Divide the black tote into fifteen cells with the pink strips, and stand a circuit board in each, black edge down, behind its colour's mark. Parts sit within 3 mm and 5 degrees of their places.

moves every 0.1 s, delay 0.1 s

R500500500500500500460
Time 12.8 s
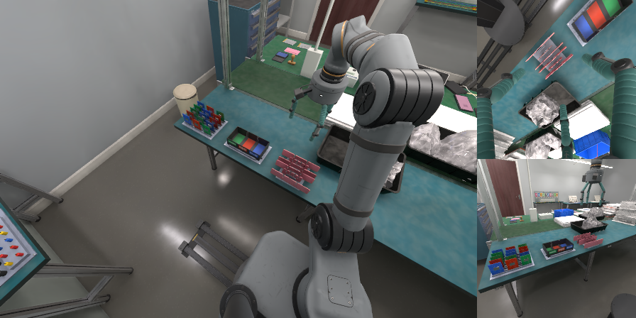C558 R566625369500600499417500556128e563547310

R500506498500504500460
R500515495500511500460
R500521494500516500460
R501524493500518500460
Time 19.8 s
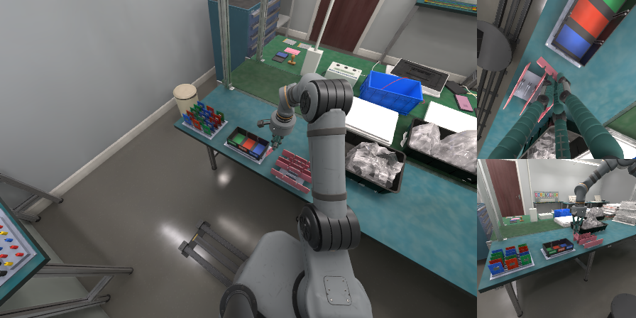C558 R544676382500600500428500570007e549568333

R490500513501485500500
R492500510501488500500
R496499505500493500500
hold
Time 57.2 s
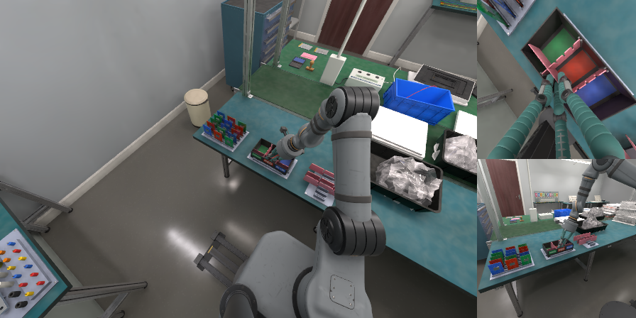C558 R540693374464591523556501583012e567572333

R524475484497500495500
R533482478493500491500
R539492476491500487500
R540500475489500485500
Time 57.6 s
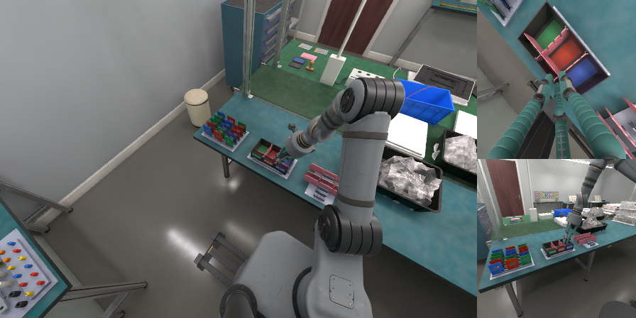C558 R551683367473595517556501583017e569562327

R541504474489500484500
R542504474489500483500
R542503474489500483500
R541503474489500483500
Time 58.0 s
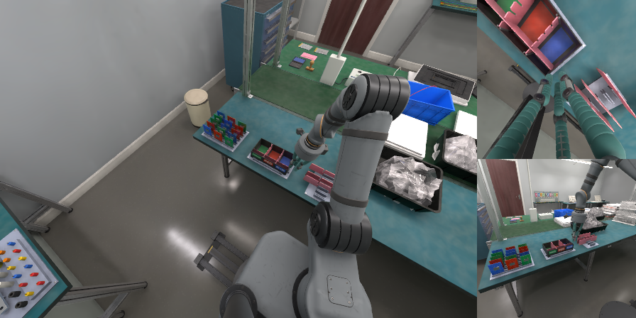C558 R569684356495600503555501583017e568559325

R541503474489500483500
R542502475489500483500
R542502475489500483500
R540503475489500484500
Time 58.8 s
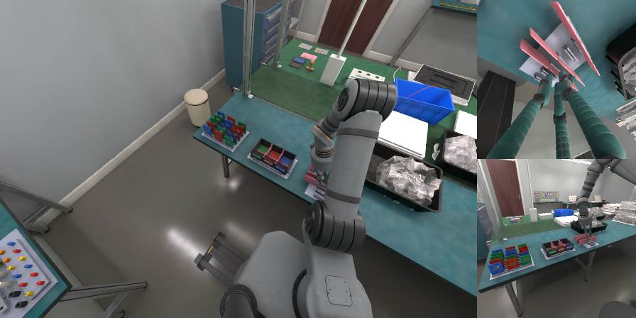C558 R601687337534591476556501583017e570566330

R500500499
hold
hold
hold
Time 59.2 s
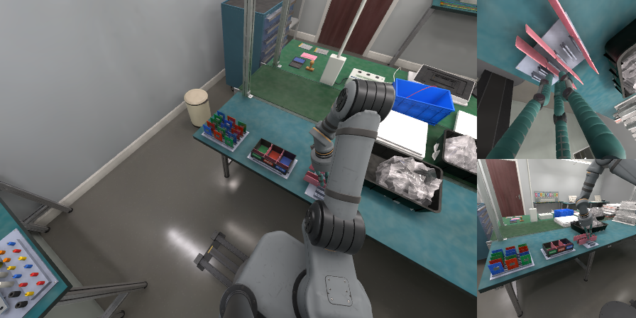C558 R601687337535590476556500583017e570566330

hold
R502507498
R505513496
R506514496
R505512497
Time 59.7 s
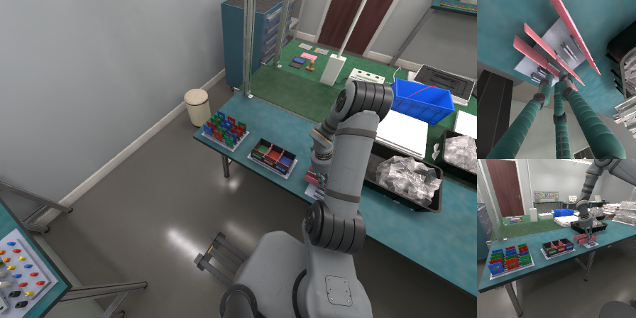C558 R602691336535590476556500583017e572569332

R503508498500499500500
R502505499
hold
hold
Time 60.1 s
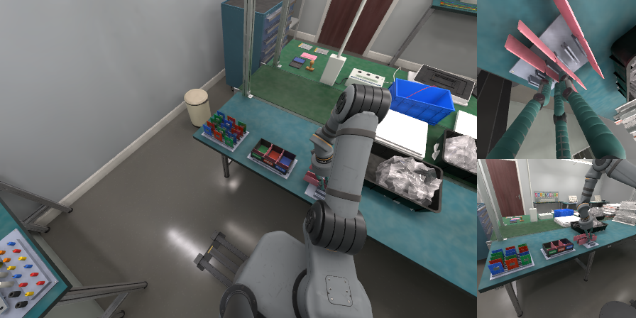C558 R604694335535590476555501584017e573571333

R500500500500500500483
hold
hold
hold
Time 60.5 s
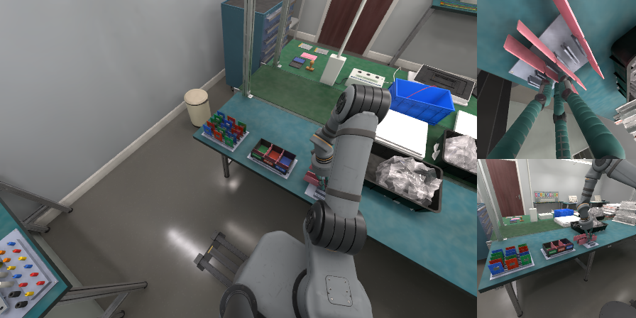C558 R604694335535590476555501583009e573571333

hold
hold
hold
hold
R491494505503500504500
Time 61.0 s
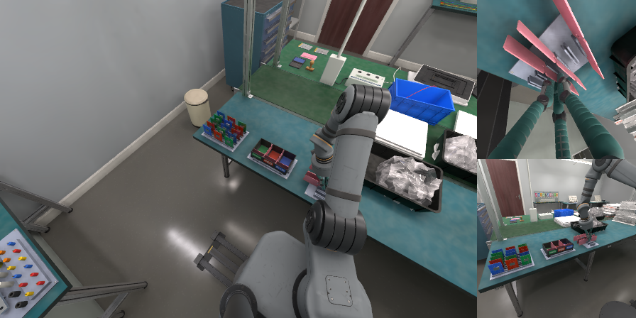C558 R604694335535590476555500583007e573571333

R483489511506500509500
R479486513508500513500
R480486513509501515500
R483486510510501516500
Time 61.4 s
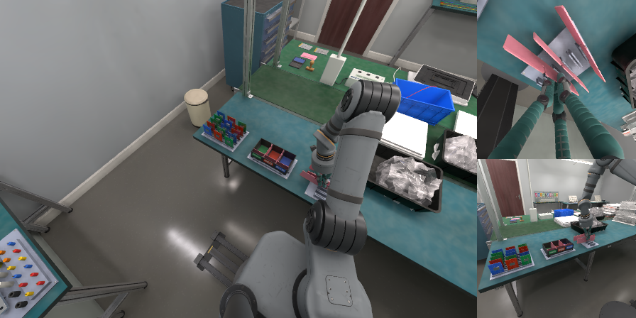C558 R597689340523596484555501584007e574563327

R488487507511500517500
R494487504511500517500
R499488501510500517500
R502490499510500517500
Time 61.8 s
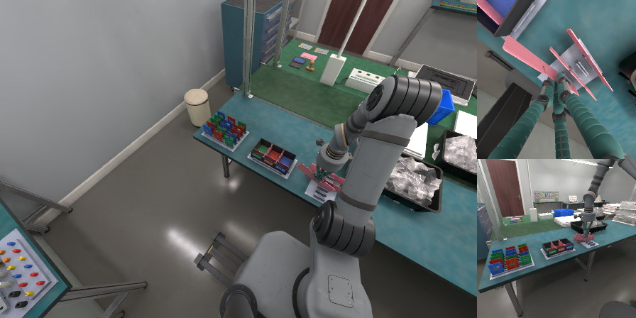C558 R592684342503600497555500583007e581557320

R503490497511500517500
R505491496511500517500
R506491496510500517500
R507493496510500517500
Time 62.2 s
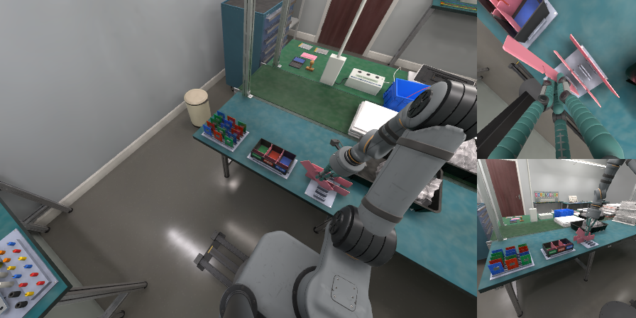C558 R593680342480597513555500584007e596555310

R508494495511501517500
R509495494511501517500
R510496494511500517500
R510498494511500516500
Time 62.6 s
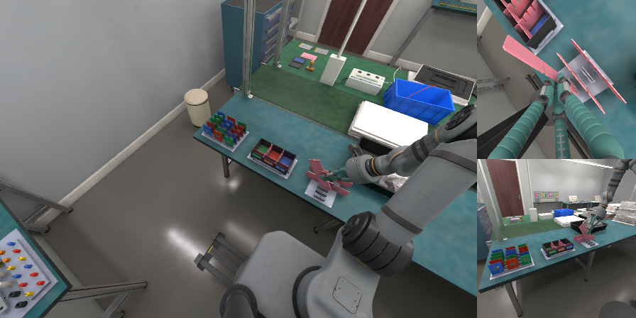C558 R596677340458586528555501583007e613559303

R510499494510500516500
R511500493510500516500
R511502493511500516500
R511504493511501516500
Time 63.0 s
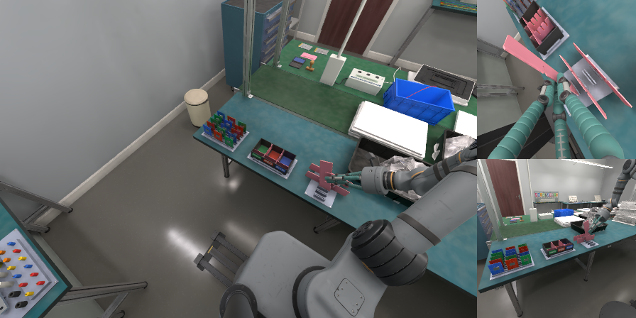C558 R601677337439569539555501584007e631570297

R511505493510501515500
R510505493508500513500
R508505495506500510500
R504504497504501505500
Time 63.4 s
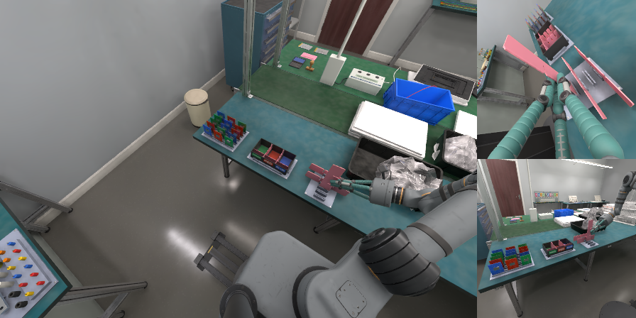C558 R606679334425545549555501584007e647590289

hold
hold
hold
hold
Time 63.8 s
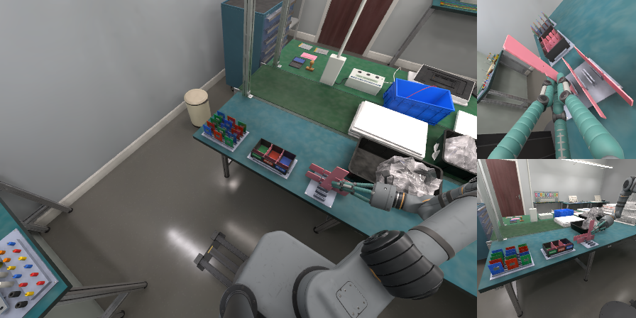C558 R606679334424542551556501583007e648592288

hold
hold
R500500500500499500511
hold
hold
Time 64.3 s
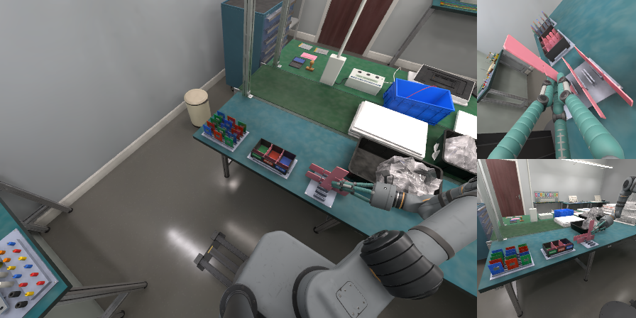C558 R606679334424542550555501584013e648592288

hold
hold
hold
R499499501498500497522
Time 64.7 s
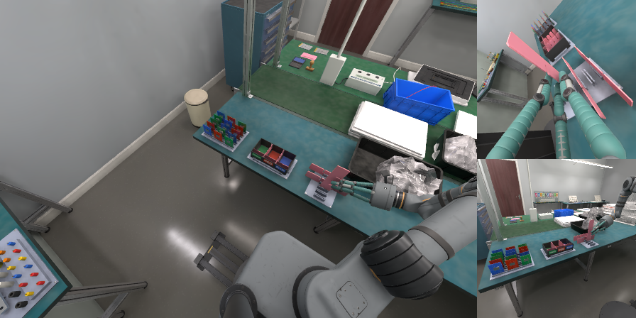C558 R606679334424542550555501584018e648592288

R498497502495500493500
R496495502492500488500
R495494501490500485500
R494493501489500484500
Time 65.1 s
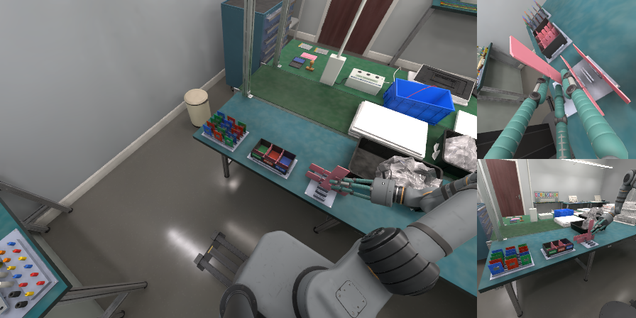C558 R605678334430555546555501583033e643583291

R494493501489500484500
R495494501489500484500
R496495502489500484500
R496495502489499484500
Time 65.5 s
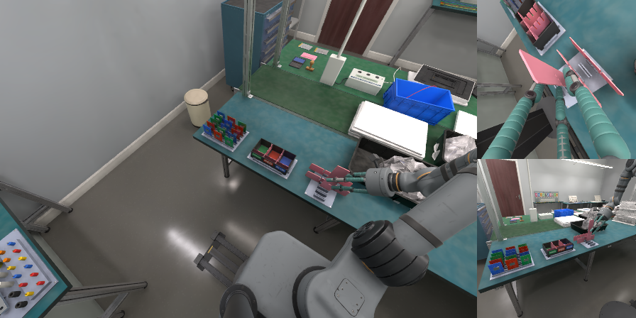C558 R603675334447577535556501583040e628565295

R496496502489499484500
R496496502489499484500
R496496502489500483500
R496497502488500483500
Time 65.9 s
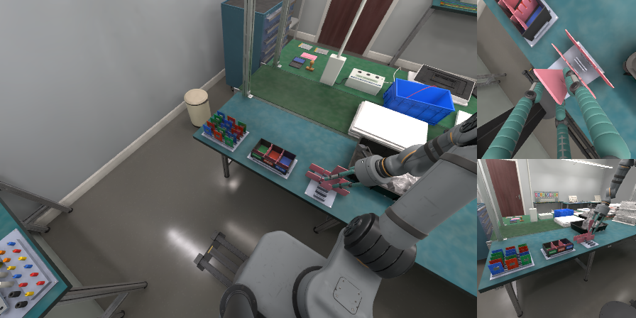C558 R601673335467592521555501583040e610554298

R496497503488500484500
R497498503489500484500
R497499502489500483500
R497500502488500483500
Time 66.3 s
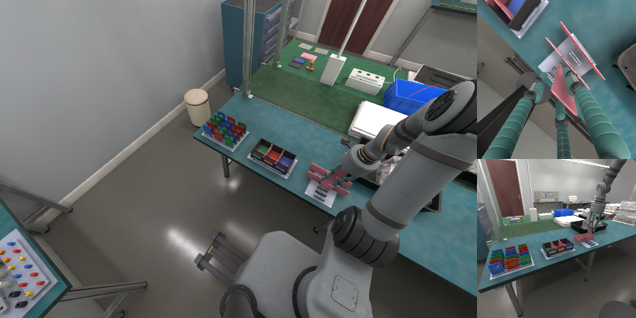C558 R600672336490599505555501583040e593549303

R497500502488500483500
R498501501488500483500
R499501501488500483500
R498502501488501482500
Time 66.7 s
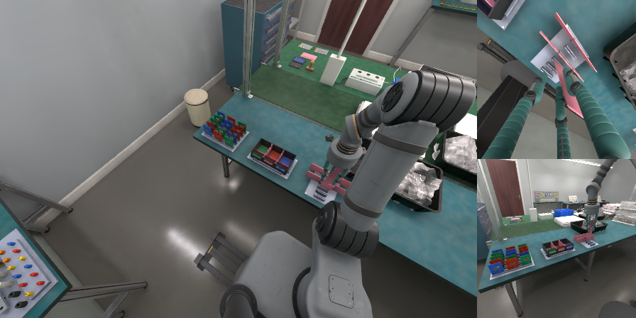C558 R599672337517598487555501583040e575551314

R498502501488500482500
R498503502489500482500
R498503501489500482500
R497503501488500483500
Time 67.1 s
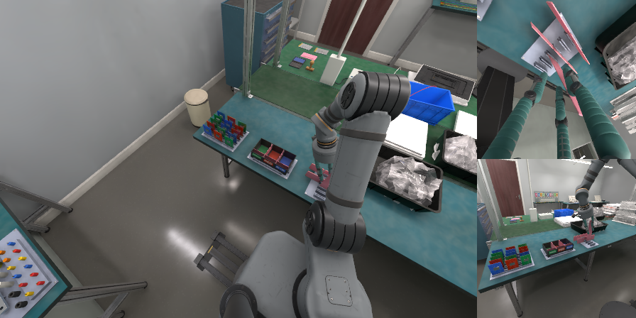C558 R598673338541587472555500583040e563560326

R497504502488500483500
R497505502489500483500
R496505502489500483500
R496505502489500483500
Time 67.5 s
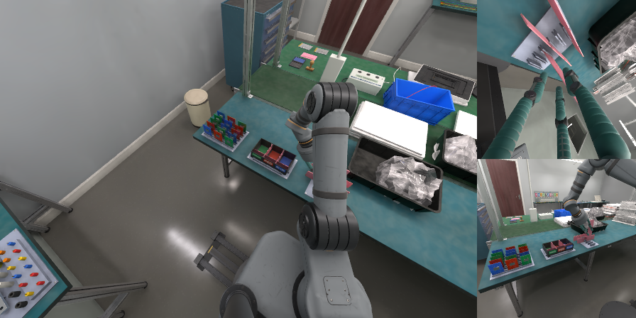C558 R596675339560568459556501583040e552574338

R496505503489499483500
R496505503490499485500
R497504502492499487500
R498503501494500490500
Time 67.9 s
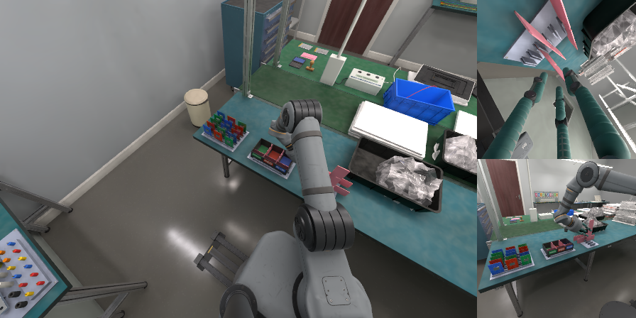C558 R594677340574546451555500583040e543593344

hold
hold
hold
hold
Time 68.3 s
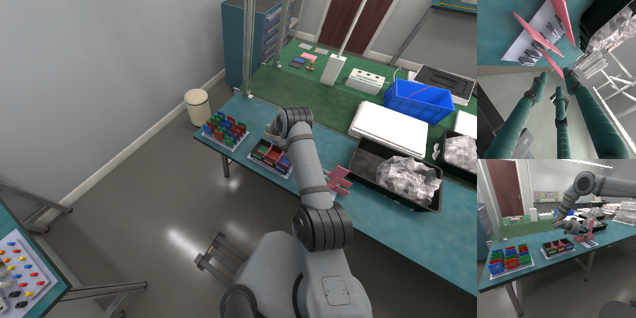C558 R594677340576542449556500583040e542597345

hold
hold
hold
R508503498499500501484
R515507496498500502460
